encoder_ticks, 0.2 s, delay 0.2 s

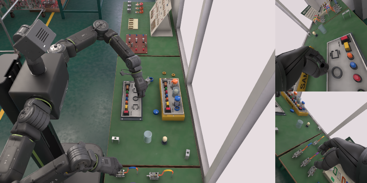R joints 120 103 -105 131 85 -69 16, 388 -366 191, 0 0 -100, 97 25 0, 28, tips 12 19 104, 20 59 106, 5 60 105, -8 34 55, -18 33 50. L joints 93 56 -108 106 96 -38 -15, 505 162 62, 0 0 -100, -50 87 0, 17, tips 12 -24 104, 20 -53 105, 5 -53 105, -8 -35 47, -18 -35 43. Torso joints 720. Base. Camera 494 -762 1090, 0 68 -74, 100 1 1
3410,3222,852,3542,3012,1265,2229,28,12,19,104,20,59,106,5,60,105,-8,34,55,-18,33,50,3103,2686,815,3256,3146,1620,1872,17,12,-24,104,20,-53,105,5,-53,105,-8,-35,47,-18,-35,43,720,0,0,2048

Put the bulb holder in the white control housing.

3435,3222,831,3541,3009,1258,2229,29,12,19,104,20,59,106,5,59,105,-8,34,55,-18,33,50,3095,2724,780,3299,3114,1652,1879,2,15,-47,96,18,-40,100,5,-43,101,-9,-35,48,-18,-35,43,719,0,0,2048
